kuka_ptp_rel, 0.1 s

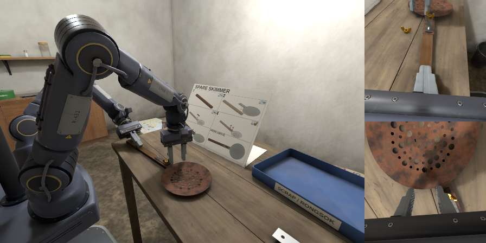R joints 31 18 22 105 -32 58 -58, 415 -328 35, 0 0 -100, -91 41 0, 40. L joints 4 46 29 112 43 23 63, 396 -103 28, -3 -83 -55, -100 4 -1, 0. Torso joints 388. Base. Camera 10 -726 400, 69 63 -35, 66 -75 -3

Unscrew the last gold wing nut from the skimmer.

R: PTP_REL {A1 -1.05, A2 0.47, A3 0.18, A4 -0.09, A5 -0.28, A6 0.19, A7 1.38}
